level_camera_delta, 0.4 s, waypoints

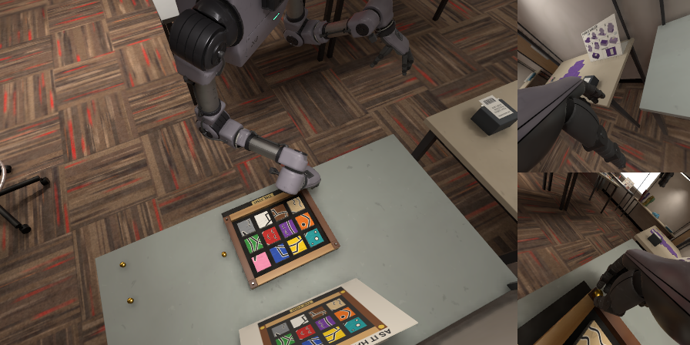R 123 971 491, 0 100 0, 71 0 70, 14, tips 15 32 125, 22 61 126, 5 60 125, -11 40 65, -27 38 59. L 451 755 862, 0 100 0, -94 0 34, 96, tips 15 12 123, 26 -105 124, 5 -106 125, -16 -106 122, -40 -102 103. Base. Camera 1031, -4 87 49, 100 5 0

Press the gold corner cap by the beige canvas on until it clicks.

R499509500500500500486t500506500i499497499m500496500r500500500l500500500 L500500500t500500500i500500500m500500500 B500500500
